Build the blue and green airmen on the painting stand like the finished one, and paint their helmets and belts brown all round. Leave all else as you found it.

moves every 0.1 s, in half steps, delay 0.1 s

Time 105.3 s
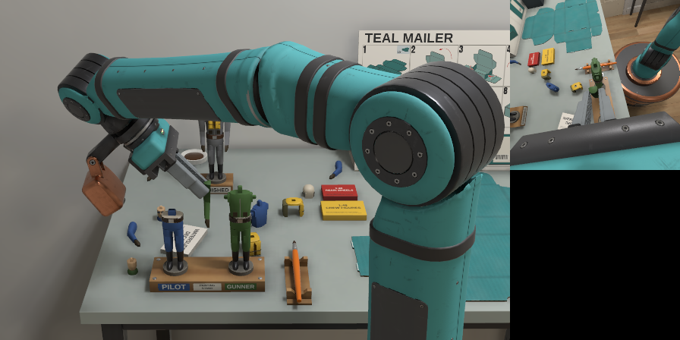C528 R484636489570571500502498400015

R511510497
hold
hold
hold
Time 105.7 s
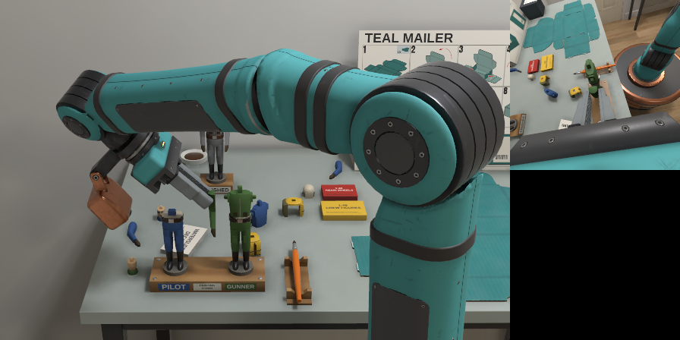C528 R486638489572570500500500400015

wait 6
R504498501
hold
hold
hold
R511500497
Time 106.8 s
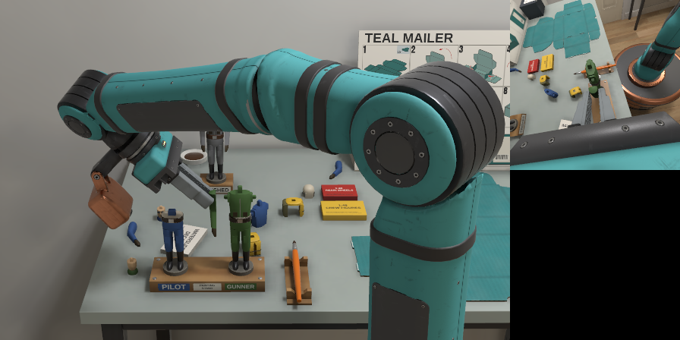C528 R486638489572570500500500400015

R519500497502500499500
R523500498
R521498499
R513498499
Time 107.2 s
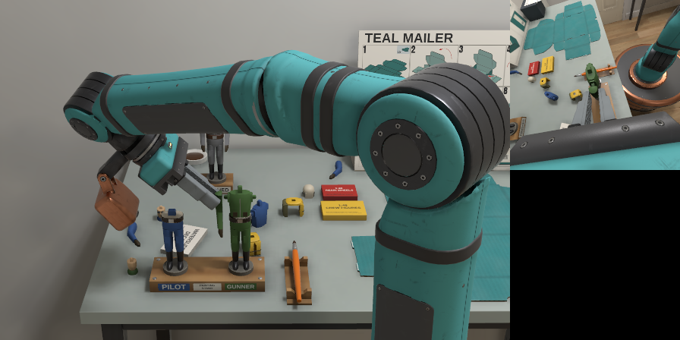C528 R490639489572569500500501400015

R507498498
hold
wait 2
R509498498500502500490
R513498499
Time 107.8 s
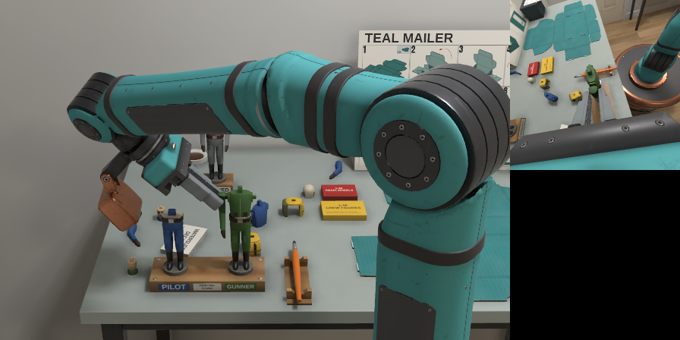C528 R490639489572569500500501400015

R513498499
hold
hold
R502496501
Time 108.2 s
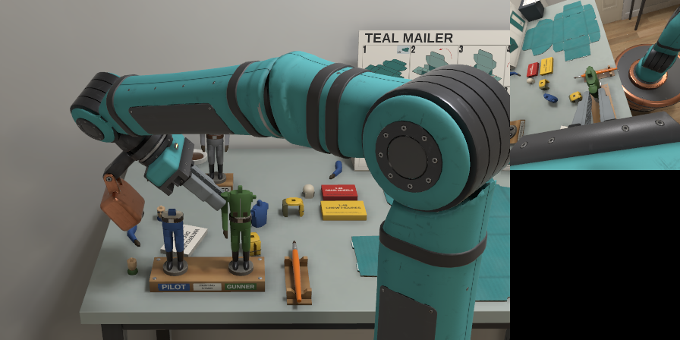C528 R491639489572570500500501400014

R498494499
hold
hold
hold
R498494499501500498513
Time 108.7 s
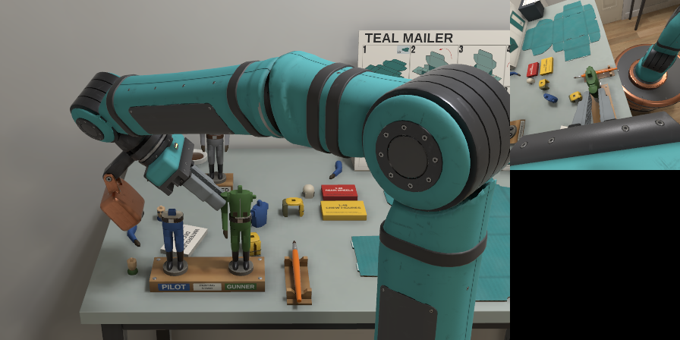C528 R491639489572570500499500400014

hold
hold
hold
R492488500501502502500
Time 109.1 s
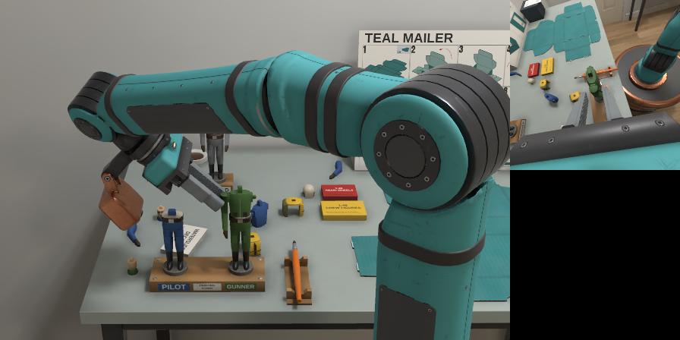C528 R491639489572569500500501400027

R472470503507506506500
R468468518517518513509
R482484545534538522500
R504506563545554531500
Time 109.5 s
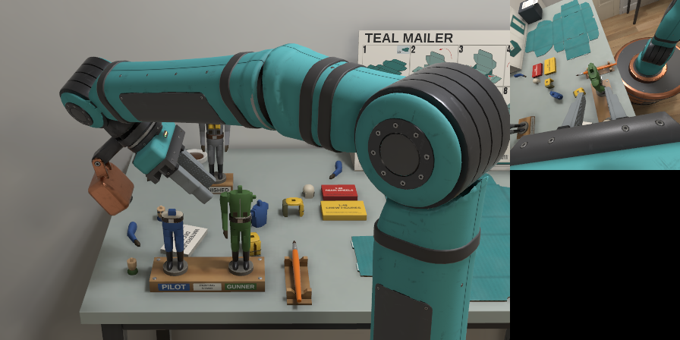C528 R486634492567574500488511401036

R517522567549562534500
R525528561547566533500
R527530555543568532500
R528530551539570533500
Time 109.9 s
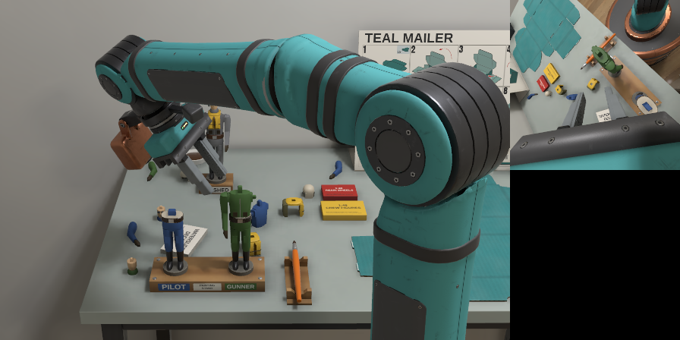C528 R489639505549587499445530422036

R527530547537572533500
R527530547533576532500
R527528547529578531500
R527528547525578530500
